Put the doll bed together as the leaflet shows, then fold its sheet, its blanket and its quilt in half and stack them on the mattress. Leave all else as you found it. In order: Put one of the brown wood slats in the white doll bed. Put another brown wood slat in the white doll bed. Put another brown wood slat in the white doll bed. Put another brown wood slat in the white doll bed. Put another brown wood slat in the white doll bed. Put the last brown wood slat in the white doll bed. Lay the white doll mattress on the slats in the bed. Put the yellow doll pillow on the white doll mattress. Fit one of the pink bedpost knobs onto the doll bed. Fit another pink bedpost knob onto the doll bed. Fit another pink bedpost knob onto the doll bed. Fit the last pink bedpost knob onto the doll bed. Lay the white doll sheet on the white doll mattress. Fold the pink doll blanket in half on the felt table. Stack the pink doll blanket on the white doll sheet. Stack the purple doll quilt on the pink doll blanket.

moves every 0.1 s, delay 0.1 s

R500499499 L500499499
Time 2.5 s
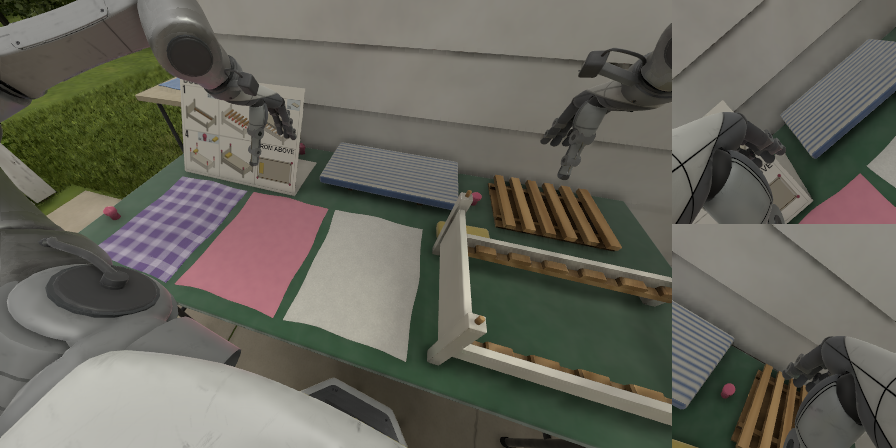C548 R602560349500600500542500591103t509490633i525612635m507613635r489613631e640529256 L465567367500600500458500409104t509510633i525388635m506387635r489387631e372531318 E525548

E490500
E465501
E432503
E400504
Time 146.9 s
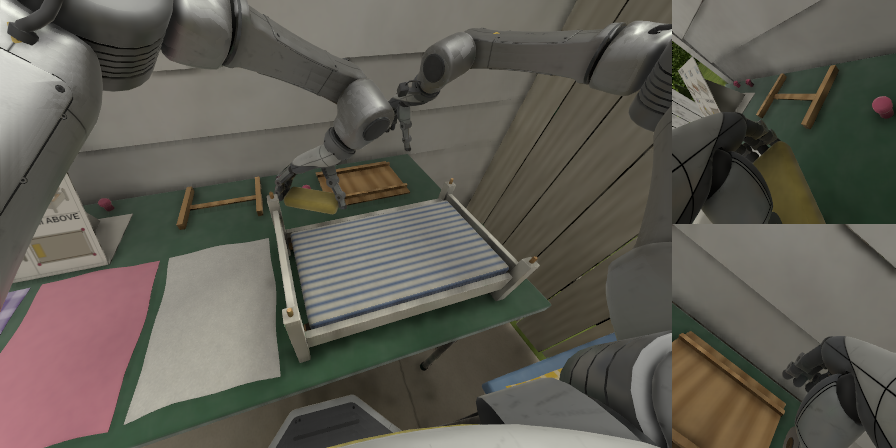C546 R540579415500600500467500595103t509490633i525612635m507613635r489613632e605518326 L485590358495599487595500469104t507525626i525378629m506380631r489379626e449500311 E488546

R486505505 L508496489500515500500t498489504i499508503
R482505503 L507496488500514500500t498490504
R476505499 L506497485500514499500t498490504
R470505495 L504498483500514500500t498490504
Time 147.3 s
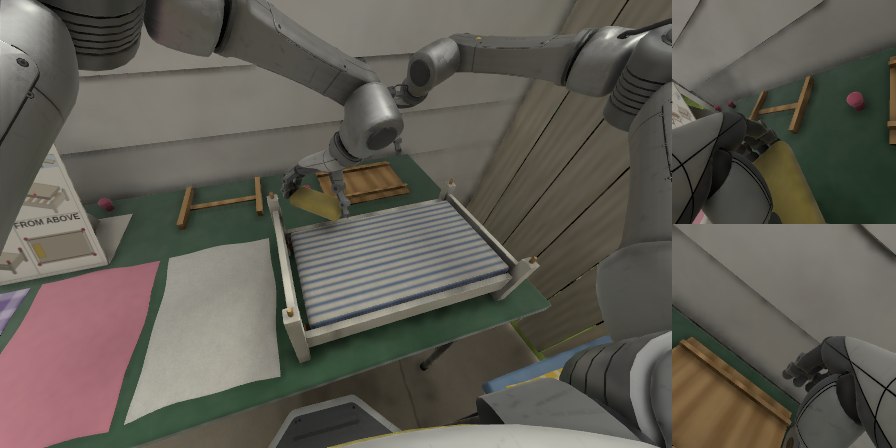C546 R534582418500600500467500595103t509490633i525612635m507613635r489613632e600519330 L488589354493599488586500449104t507525626i525378629m507380631r489379626e449495308 E488546

R466505492501501500500 L502499482500514500500t498489504
R464506491 L503499481500514500500t498489504
R463506490500501500500 L503499480500514500500t498489504
R463506490500501500500e473497511 L502500480500514500500t497490504e497490494
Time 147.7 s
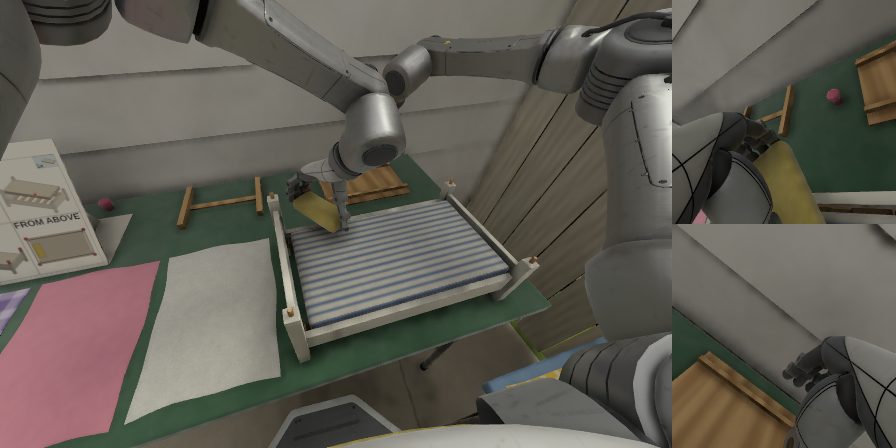C546 R520585415500600500468500595103t509490633i525612635m507613635r489613632e592518334 L490589347490599490572501431104t507525626i525378629m507380631r489379626e447491306 E488546

R463506491500501500500e471497510 L502500480500515500500t497490504
R463506490500501500500 L503499480500514500500t497489504
R463506490 L503500481500514499500t498489504
R463506491501501500500 L502500481500514500500t497489504
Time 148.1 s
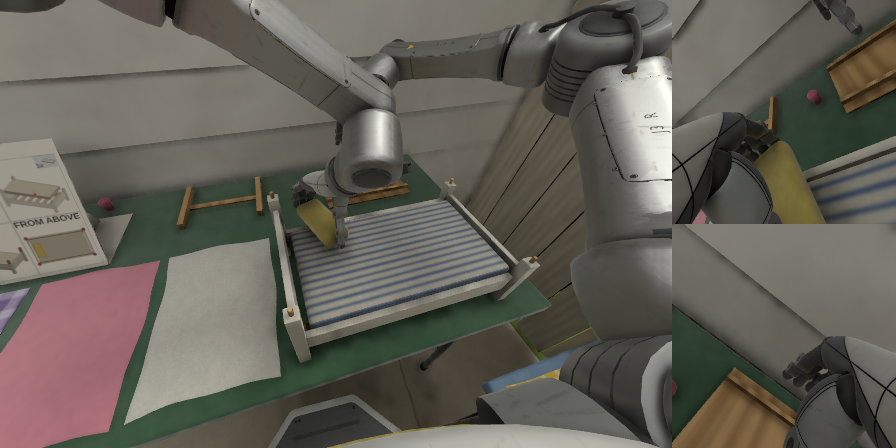C546 R504588412500600500470500595103t509490633i525612635m507613635r489613632e580517338 L492589339488599493556501417104t507526626i525378629m507380631r489379626e446486302 E488546

R464507491501502500500 L501500480499513500500t497490504
R466508491 L499501479499511500500t497490504
R469510491 L497503478500509500500t497489504
R473513491500500500500 L495504478500506500500t497489504
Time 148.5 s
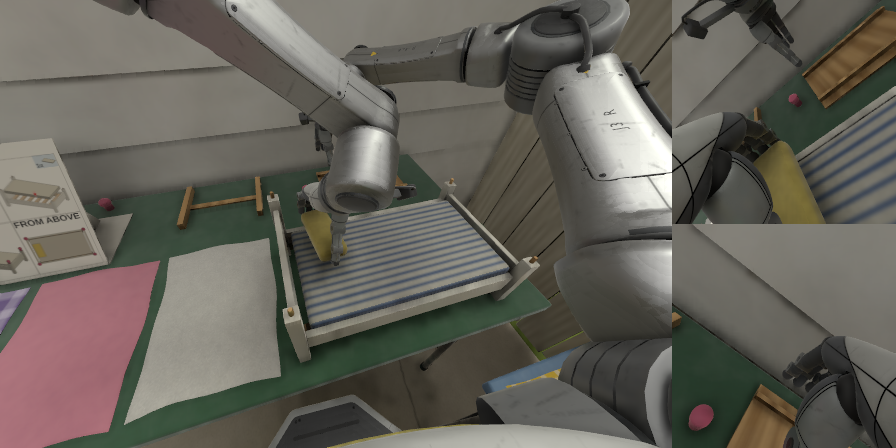C546 R488592408500600500472500596103t509490633i525612635m507613635r489613632e568517341 L492589331487599495538500407104t507526626i525378629m507380631r489379626e444483300 E488546

R477515492 L494505479500504500500t497489504
R480515493 L494505480500504500500t497489504e501496498
R483514493 L495504483500503500500t497489504
R488511494 L496503487500502500500t497489504
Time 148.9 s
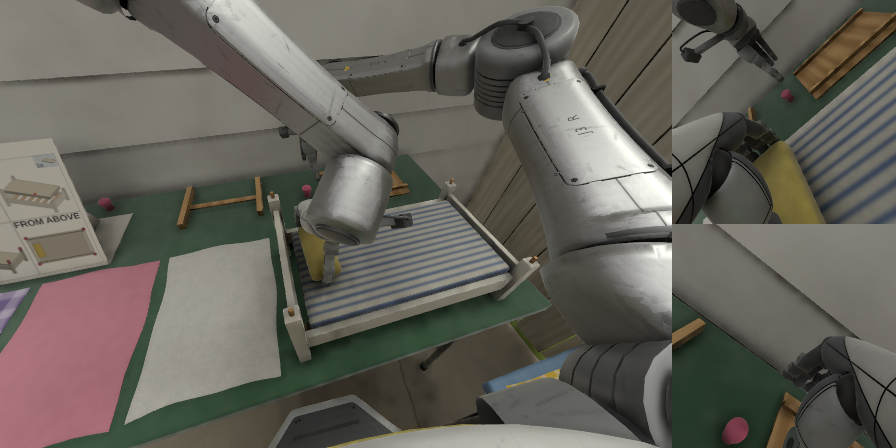C546 R478599405500600500472500596103t509490633i525612635m507613635r489613632e559520343 L490592322487599497530501405104t507525626i525378629m507380631r489379626e444481298 E488546

R492507497 L497502491t497490504
R496502498 Lt497490504
L499499498t497489504
Lt497489504
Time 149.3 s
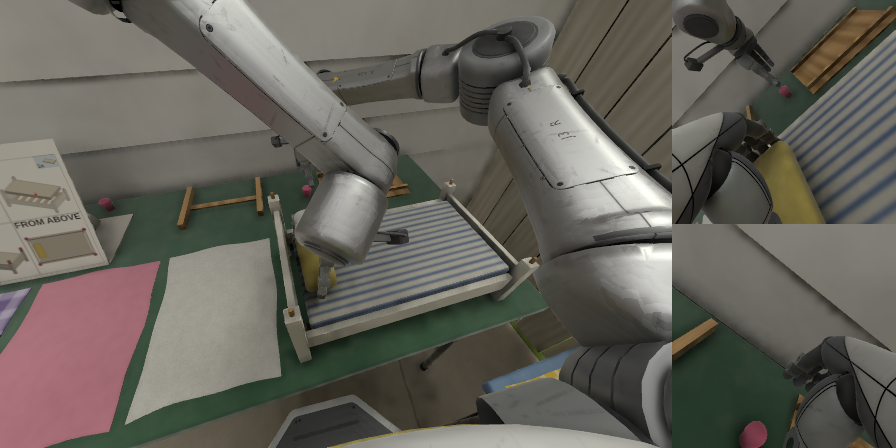C546 R474602404500600500472500596103t509490633i525612635m507613635r489613632e555522344 L489593318487599497528501404104t507526626i525378629m507380631r489379626e445480298 E488546

Lt497489504
R499500499t500503501i500496501m500497500r500498500 Lt497489504
R499502499t501506501i500492501m500494500r500495500 L499500499t497489504m501503500
R500505499t501509501i500490500m500491500r500492500 L499501499t497489504
R500507499t502509500i500490500m500490500r500490500 L500502499t497490504
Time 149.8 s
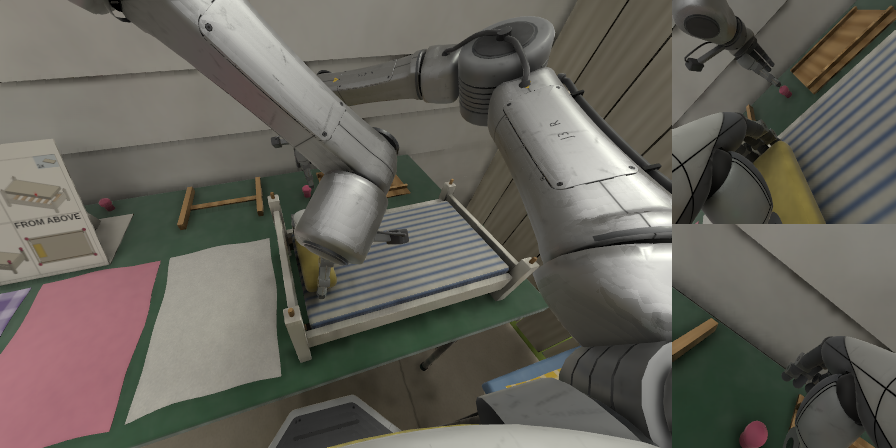C546 R474603404500600500472500596102t509491633i525609636m507611635r489611632e555522344 L489593318487599497528501404104t507525626i525378629m507380631r489379626e444480298 E488546

R500509499t502509500i500491500m500490500r500489500 Lt497490504m500503501
R500510499t502509500i500490500m500490500r500489500 L499501499t497489504
R499510499t502510500i500490500m500489500r500490500 L499502499500501500500t497489504
R499511498t502510500i500497500m500494500r500496500 L499503499t497489504
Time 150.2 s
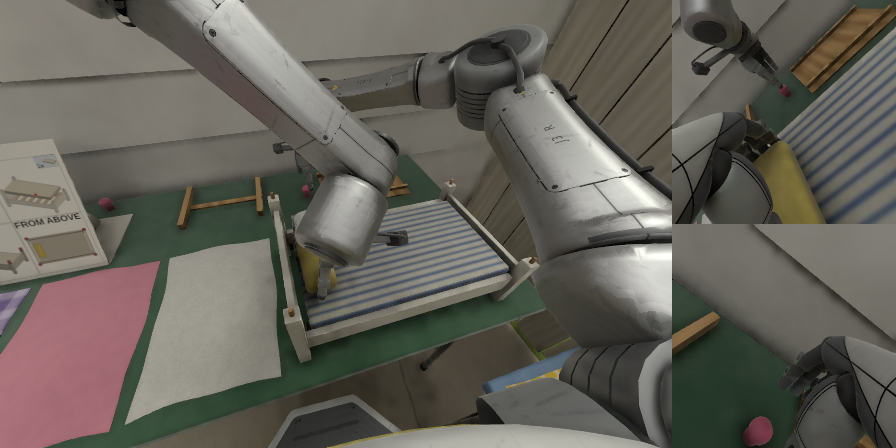C546 R474607404500600500472500596074t511505634i525594636m506597635r489596632e555524344 L489594318487599497528501404104t507526626i525378629m507380631r489379626e445481299 E488546

R499511498t500503500i500497500m500495500r500495500 L499503499t497490504
R500509499t500503500i500497500m500496500r500496500 L499502499t497490504
R500508499i500498500m500499500 L499502499t498489504
R500507499t500499500m500499500r500499500 L499502499t498489504i499508503
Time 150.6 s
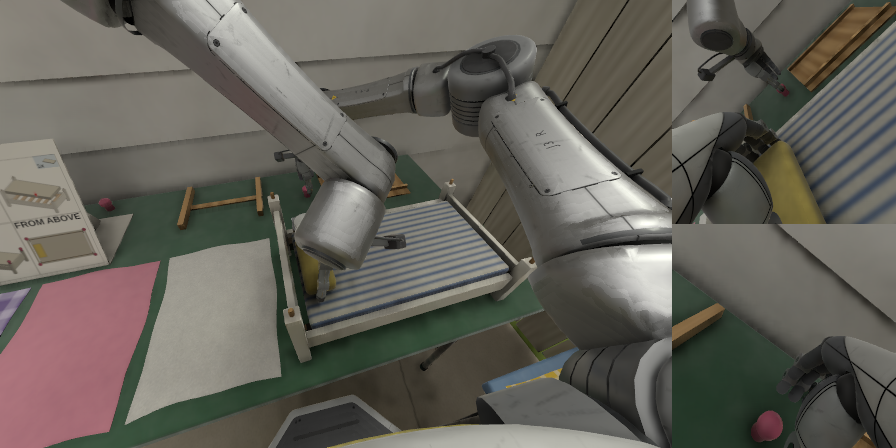C546 R474612404500600500472500596059t512513634i525588636m506588635r489589632e554527345 L489596318487599497527501404104t507526626i525378629m507380631r489379626e445482299 E488546

R499507499t500501500i500499500m500499500r500499500 Lt498489504
R499507499500501500500t500505500i500496500m500498500 L499502499t498490504
R500506499t500500499i500500499m500499500 Lt498490504
R500503499t500500499i500501500 L499502499t498490504
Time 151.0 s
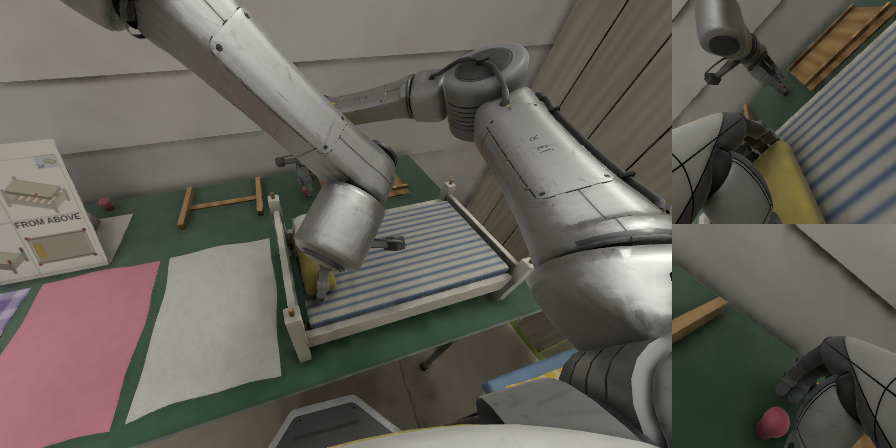C546 R474615404500600500472500596057t513514634i525587636m506587635r489588632e553529345 L488596318487599497527501404104t507525626i525378629m507380631r489379626e446482300 E488546

R500502499t500499500i500502500 Lt498489504
Lt498489504
Lt498490504
Lt498491504
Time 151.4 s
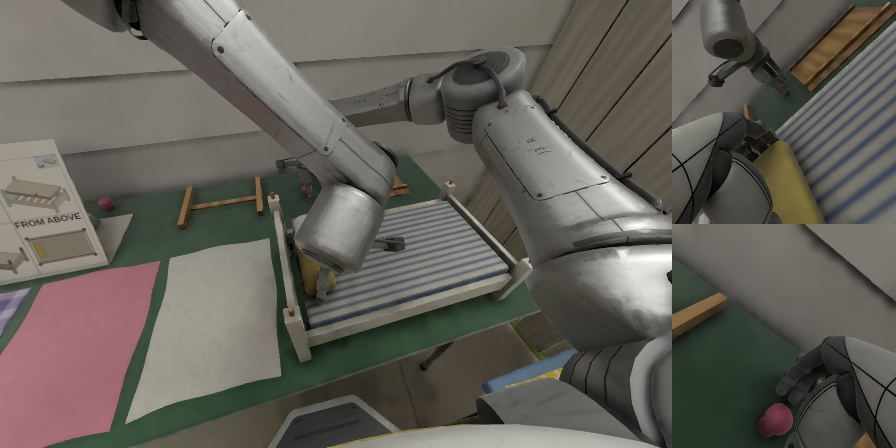C546 R474617404500600500473500596055t513515634i525587636m506586635r489587632e553530346 L488597318486599498527502404104t507525626i525378629m507380631r489379626e446482300 E488546

Lt498490504
Rt500503500i500498500m500497500r500497500 Lt499493503i500506503m500502501
Rt501505500i500495500m500495500r500495500 Lt500498501i500501501m500501500
Rt501505500i500495500m500495500r500495500 L499502499499500500500t500501500i500501500m500500499
Rt501504500i500495500m500495500r500495500 Lt500501499i500501499m500499499r500499499
R499499499t501504500i500495500m500495500r500494500 Lt500501499i500500499r500498499
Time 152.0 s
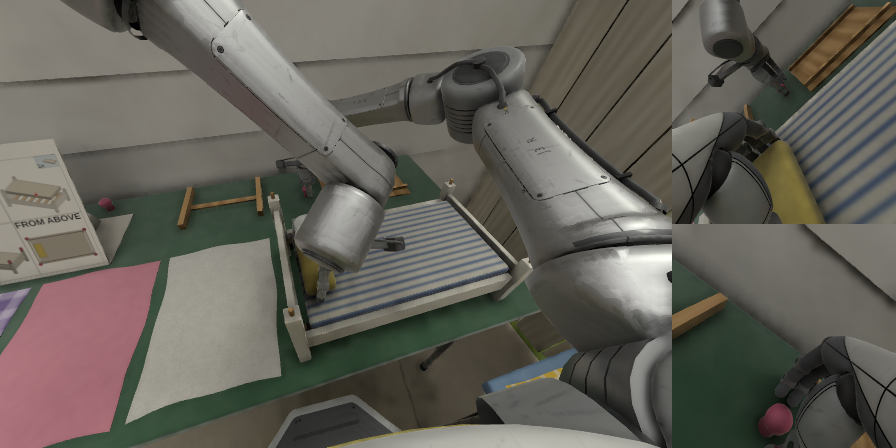C546 R474617404500600500473500596047t513519634i525583636m506582635r489583632e553530346 L488597318486599497527501404104t507527625i525376628m507379630r489379626e446482300 E488546

Ri500495500m500495500r500494500 Lt500501499m500499499r500498499
Rt501504500i500495500m500495500r500494500 Lt500504496i500496498m500496498r500496497
Rt501504500i500495500m500495500r500494500 Lt500508491i500490492m500490493r500490492
Rt501504500i500494500m500495500r500494500 Lt500507491i500489491m500489491r500489491
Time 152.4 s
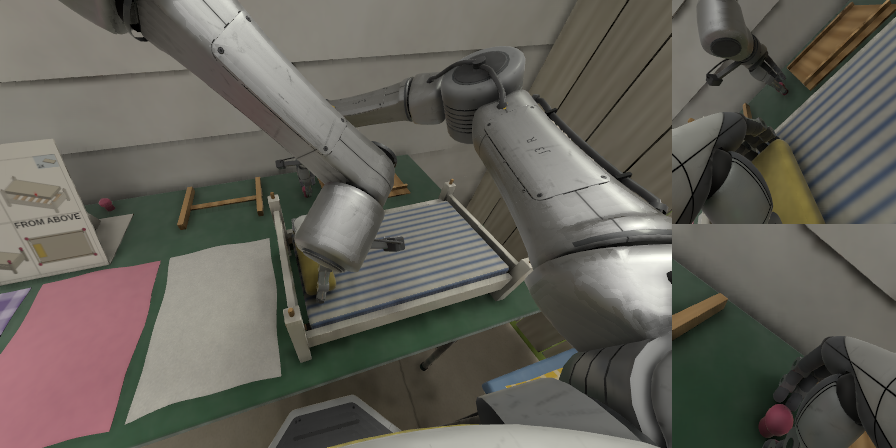C546 R474617404500600500473500596037t514523634i525577636m506576635r489576632e553530345 L488597318486599497527500404104t507527625i525375627m507378629r488377625e445483300 E488546

Rt501504500i500494500m500495500r500494500 Lt500504494i500493494m500491492r500491493
Rt501504500i500494500m500495500r500494500 Lt500503496
Rt501504500i500494500m500495500r500494500 Lt500504495
Rt500499500i500496500m500495500r500494500
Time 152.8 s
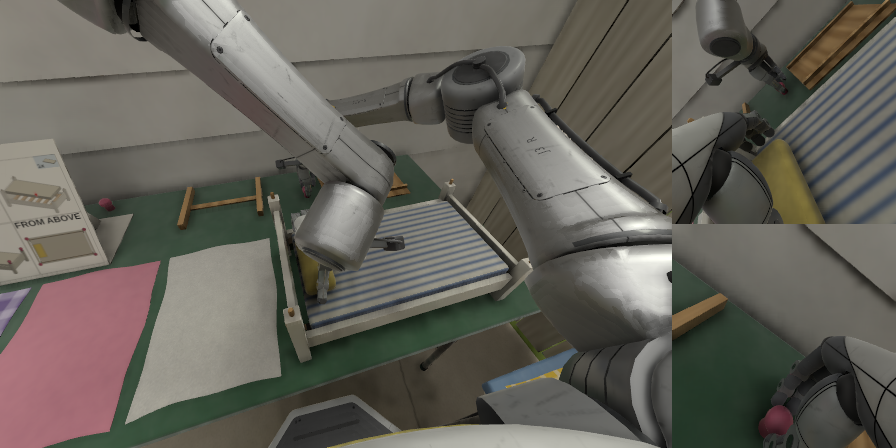C546 R474617404500600500473500596025t515528634i525569636m506569636r489567632e553530345 L488597318487599496527500404104t506535617i525364618m507365619r488364615e445483300 E488546

Rt501508498i499495498m500498499r500497500 Lt500504495
Rt502521494i499490496m500496497 Lt500504495m499500500
Rt503532489i498485494m500493496 Lt500505495
Rt503530489i498484494m500491496
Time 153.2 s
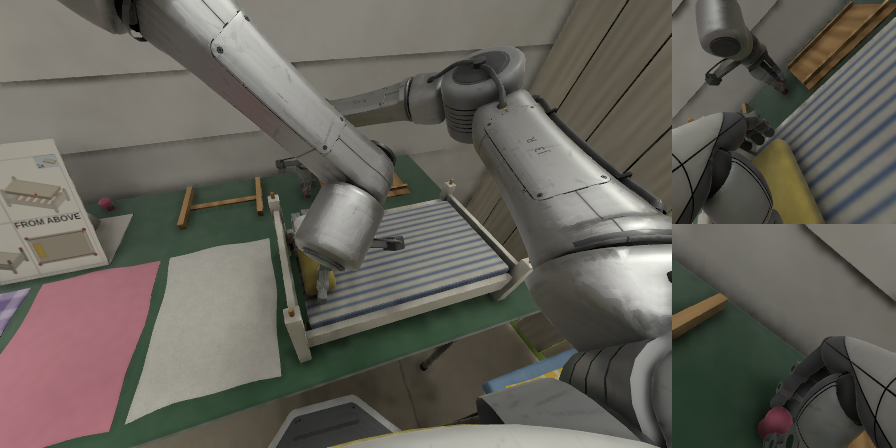C546 R474617404500600500473500596021t515530634i525567635m506568635r489562632e553530345 L488597318487599496527500404104t506536617i525364618m507364619r488364615e445483300 E488546

Rt503529489i497482493m500489496r500499500 Lt500504495
Rt503529490
Rt503529490
Rt503529489 Lt500504495
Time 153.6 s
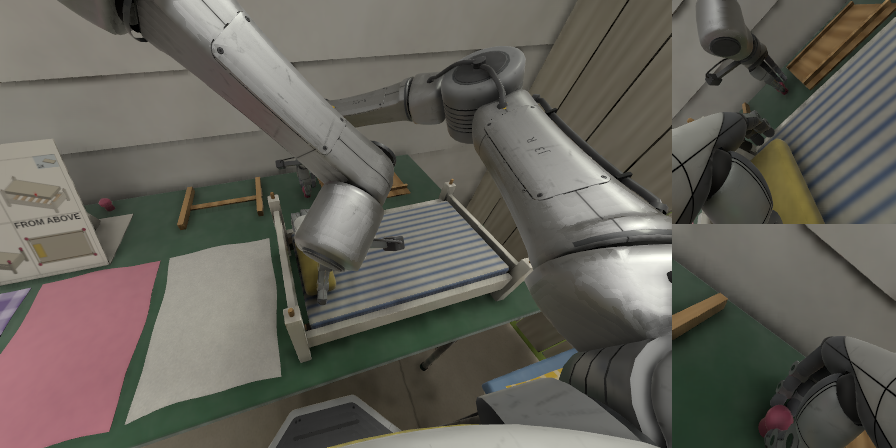C546 R474617404500600500473500596020t515531634i525567635m507568635r489562632e553530345 L488597318487599496527500404104t506538616i525364618m506364619r488364615e445483300 E488546

R500498498t503529489 L499498499
R500496498t503529489 L500494499
R499492499t503529489 L501488499
R499489499t503529489 L502481499t500501499
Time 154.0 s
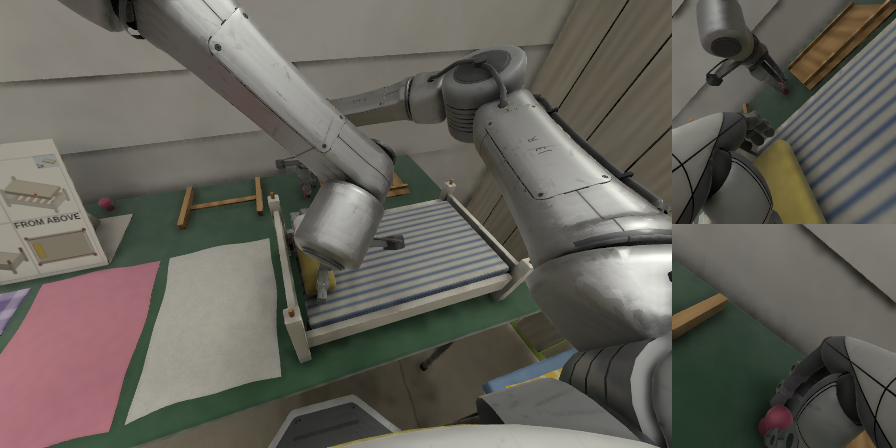C546 R474617404500600500473500596020t515532634i525567635m507568635r489561632e553529345 L488596318486599496527500404104t506538616i525364618m506364619r488364615e445482300 E488546

R500487499t503529489 L502475499500500499500t500499501
R500486499t502529489 L502469500501499497500t500498502
R500486499t502529489 L501465501502498496500t500497502e479483483
R502486498t502529489e502493498 L499461501502497494500t500497502e474483480
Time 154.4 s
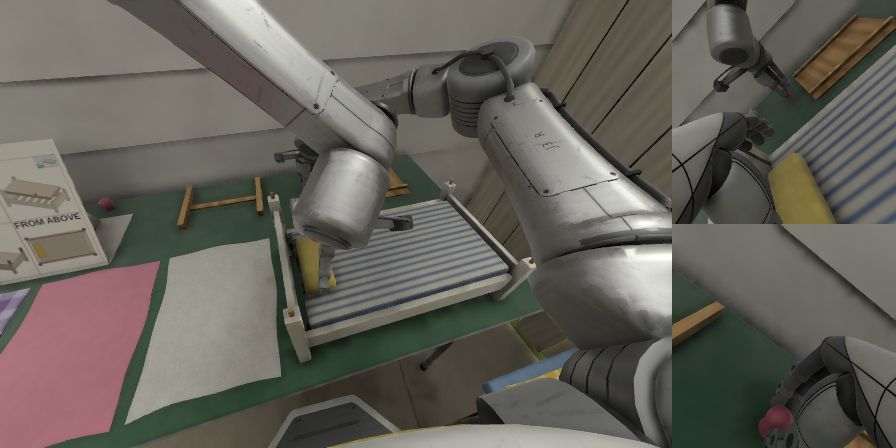C546 R474612404500600500473500596020t515532634i525567635m507568635r489561632e554527345 L489588318488599497528500404104t506537616i525364618m506364619r488364615e440477295 E488546

R505485497t502529489e504491498 L496460500502497493500t500498501e469485480
R508485497t502529489 L489465498501496494500
R512486496500501500500t502529489 L480472496501496496500
R515486496t502529489 L470481494501495498500
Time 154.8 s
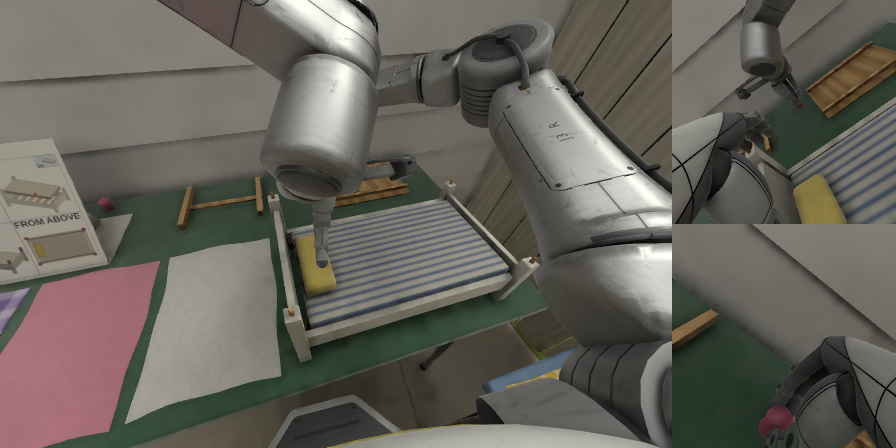C546 R476605404500600500473500596020t515532634i525567635m507568635r489561632e557522344 L488569319498600500533500406104t506534618i525364618m506364619r488364615e427469286 E488546

R517487495500501500500t502529489 L462488492500495499500
R517486495t502529489 L457491491500495500500e460500480
R517486495500501500500t502529489 L454493490500494500500e460501477
R517486495499502500500t502529489 L454495489500493500500e459504477
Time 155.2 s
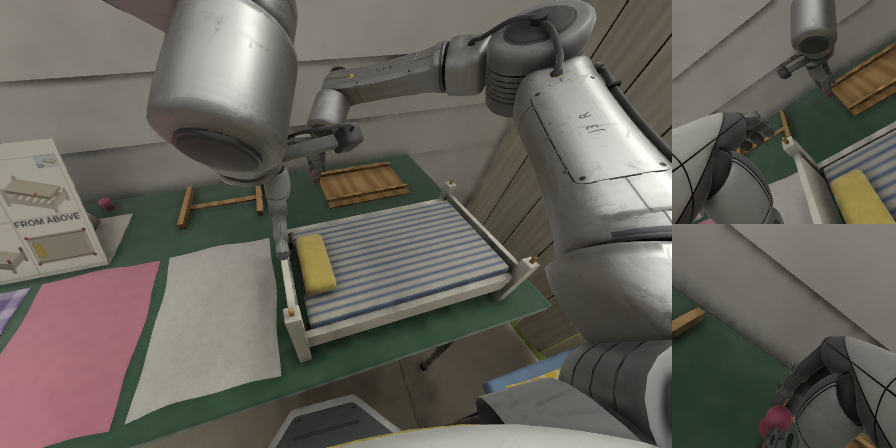C546 R484600402500600501474499597020t515532634i525567635m507568635r489561632e564518342 L473563316500600501540500408104t506534618i525364618m506364619r488364615e410468277 E488546

R518486495t502529489 L452498489500492501500e459508477
R518486495500501500500t502529489 L450500489500491501500e459511475
R518486495500501499500t502529489 L448502488499490501500e459514473
R517486495500501499500t502529489 L447503487499490501500e459517471
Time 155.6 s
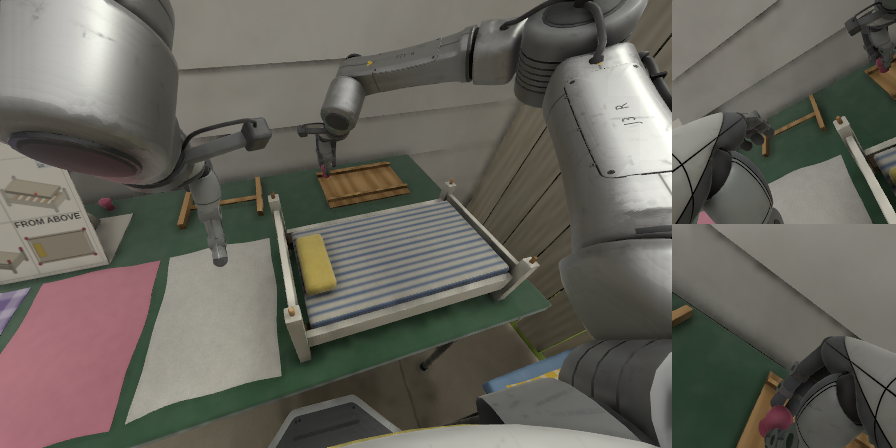C546 R492594400499600500476499597020t515532634i525567635m507568635r489561632e572514339 L452562312501600501550500413104t506534618i525364618m506364619r488364615e391470265 E488546

R517487495500501500500t502529489 L447504487500490501500e460520468
R519487495500502500500t502529489 L447504487500490501500e461523466
R520488495t502529489 L447504488500490501500e463527463
R521490493499501500500t502529489 L447504488500490501500e466530461
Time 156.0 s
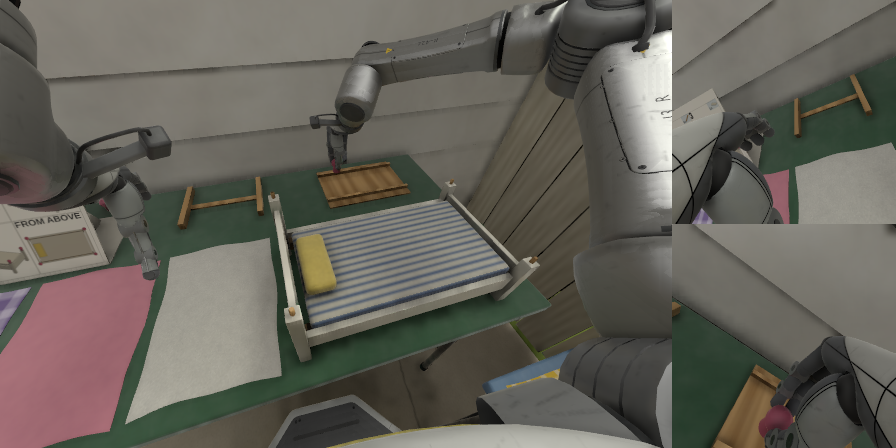C546 R500589399500600501478499598020t515532634i525567635m507568635r489561632e580510336 L428564307501600501562500422104t506534618i525364618m506364619r488364615e373479249 E488546

R522492493499502500500t502529489 L447503488500489502500
R523492493t502529489 L447503488500489502500
R523493492500501500500t502529489 L447504487499490501500
R523493492500502500500t502529489 L447504487499490501500
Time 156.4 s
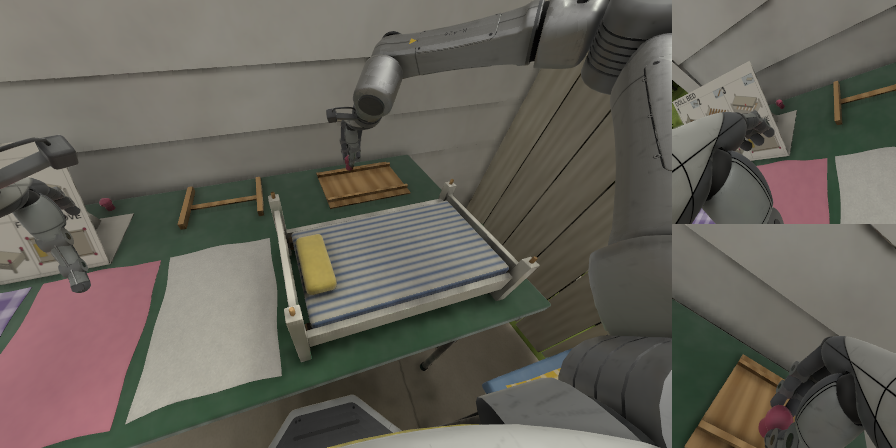C546 R508585397500600500480500598020t515532634i525567635m507568635r489561632e588508332 L408565302501600501572500431104t506534618i525364618m506364619r488364615e358495230 E488546

R523493492t502529489 L447504487500490502500
R523493493499501500500t502529489 L448505485500489502500
R523493493499502500500t502529489 L449507483500489502500
R524493492t502529489 L449509482500490501500e497540465
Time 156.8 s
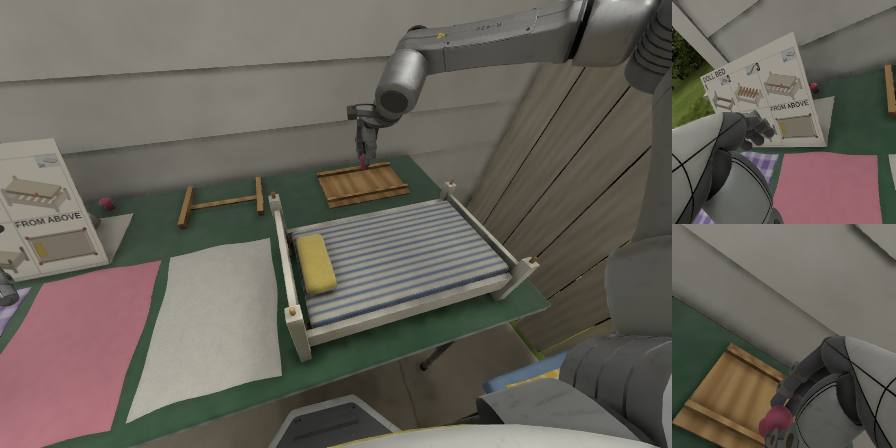C546 R519582393499600500483500598020t515532634i525567635m507568635r489561632e597507327 L382568296501600500583499444104t506534618i525364618m506364619r488364615e351514211 E488546

R524493492500502499500t502528489 L450510480500490501500e500540468
R523493492t502528489m499488495 L451510480500489502500e502534470
R523493493500502500500t502528489 L450510480500489502500e505528474
R524494493t502528490i498482494 L450510480499490501500
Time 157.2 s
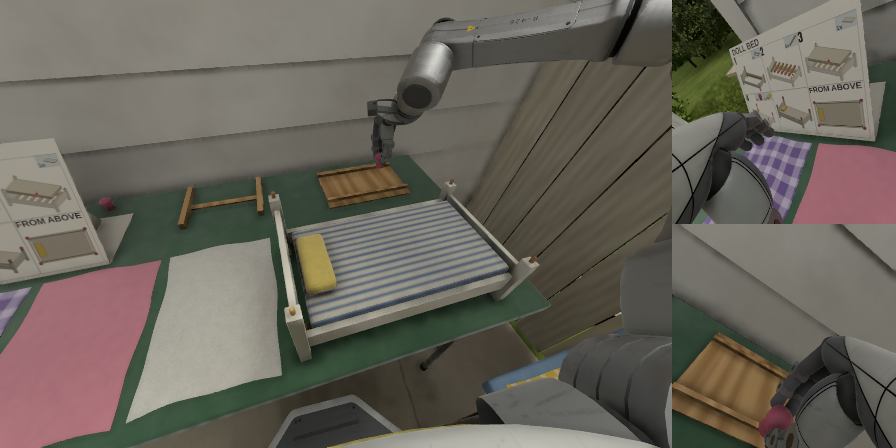C546 R529579390500600501485499599019t515532634i525567635m507568635r489561632e606506321 L360573288501600501590499457104t506534618i525364618m506364619r488364615e351532196 E488546

R524494493500501500500t502528490 L451511479499490501500
R523493492499502500500t501528489m500489495 L451510479500489502500
R523492493t501528489e514498485 L450510479500489502500
R524493493500501500500t501528489 L450510479500490502500
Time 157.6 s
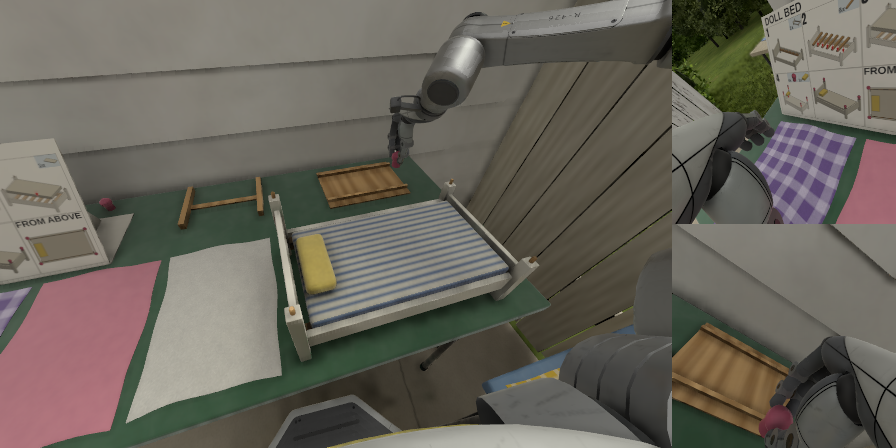C546 R538577388500600501487499599019t515532634i525567636m506568635r489561632e613506315 L341577280502600500595499470104t506534618i525364618m506364619r488364615e354540185 E488546

R524494492500502500500t501528490 L450510480500490501500
R523493492t501528490 L450509480500489501500e503501495
R523493493500502500500t501528490 L451510479500489502500e500502497
R523494493t501528490 L451510480500490502500
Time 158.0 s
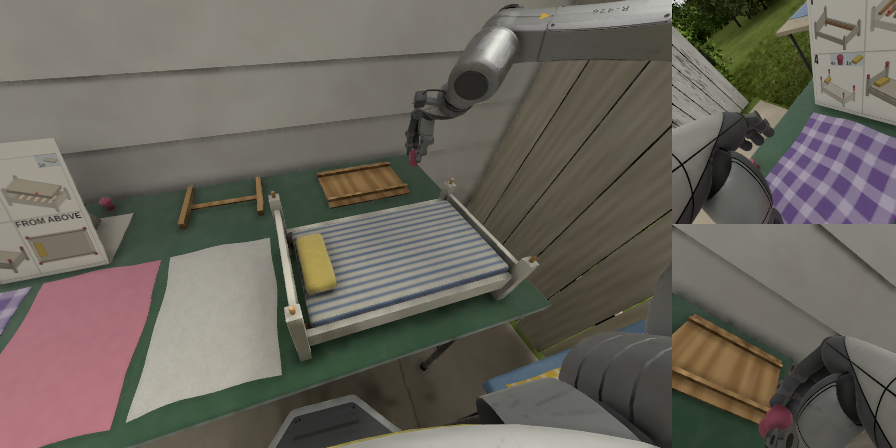C546 R548574385500600500490499599019t516532634i526567636m507568635r489561632e621506307 L320582271502600500599498485104t506534618i525364618m506364619r488364615e356542181 E488546

R522495493499501499500t501528490 L453510480500491502500e500487501
R520496493499502500500t501528489 L457509482500492502500e498489504
R518498494500502500500t501528489 L462510484500494501500
R516500494t501528489 L466510485500496501500
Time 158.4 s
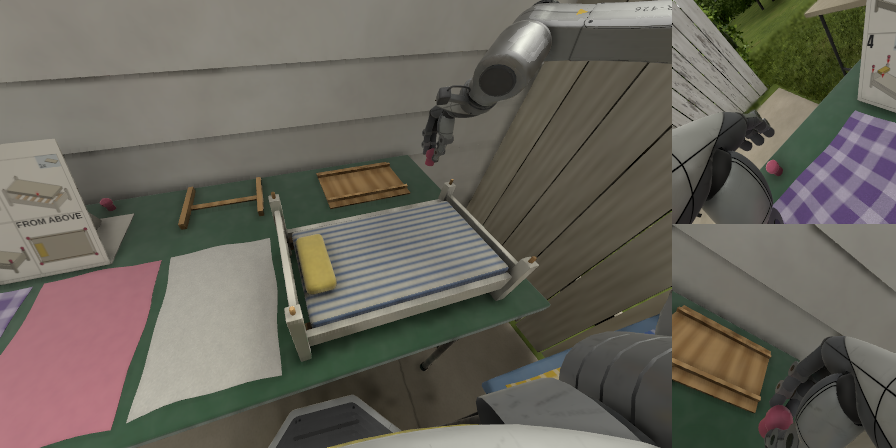C546 R558572382500600500493500600019t515532634i526567636m507568635r489561632e626507301 L297588262501600500600499500104t506534618i525364618m506364619r488364615e356540181 E488546

R515500494500501500500t501528490 L468509486500497502500e497497506
R515500494500502500500t501528490i497482493 L470509486500497502500e497500506
R514501494t501528490 L471509487500497502500e496499508
R514501494500501500500t501528490 L471509487501497502500e495499509
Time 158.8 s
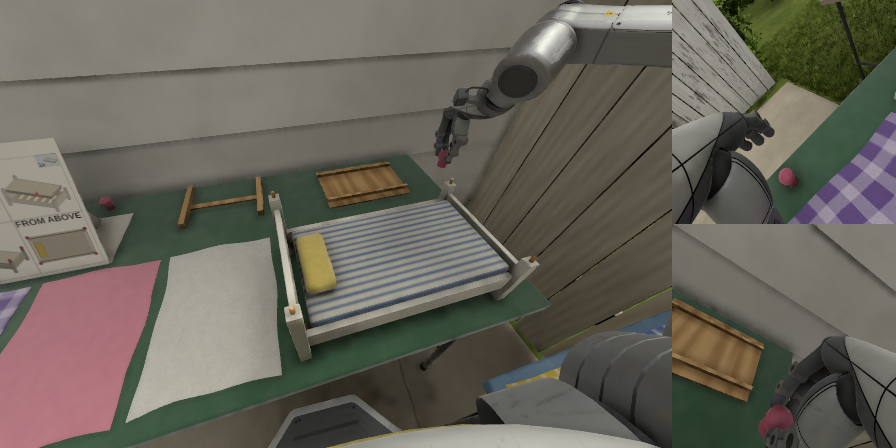C546 R565572379500600501495499600019t515532634i526567636m507568635r489561632e630509296 L283593256501600500600499505104t506534618i525364618m506364619r488364615e355539183 E488546

R515501495499502500500t501528490 L471509487
R514500495t501528489 L473508487500498501500
R512501495500501500500t501528489 L476507489500498501500
R509501496t501528489 L482505492500498502500e495500510
